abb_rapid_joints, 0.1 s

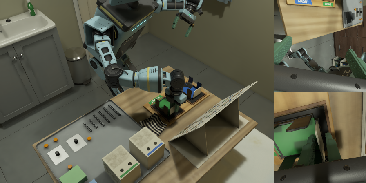R joints 112 43 -80 75 -97 92 -43, 611 -322 64, 0 -1 -100, 96 -27 0, 22. L joints 102 50 -47 123 -69 75 -138, 411 100 265, 0 -74 -68, -51 -58 63, 110. Torso joints 367. Base. Camera 971 -1123 1029, -43 57 -69, 82 57 -4
T_ROB_R: MoveAbsJ [111.6,42.8,-80.4,75.1,-97.3,92.3,-42.8], vmax, fine, tool0;
T_ROB_R: g_MoveTo 22.3;
T_ROB_L: MoveAbsJ [102.3,49.8,-47.1,123.4,-68.8,75.3,-137.8], vmax, fine, tool0;
T_ROB_L: g_MoveTo 110.0;
Set_torso [366.8];
Set_base [0.0,0.0,0.0];

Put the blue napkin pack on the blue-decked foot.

T_ROB_R: MoveAbsJ [113.5,42.9,-79.7,75.3,-96.4,94.6,-42.7], vmax, fine, tool0;
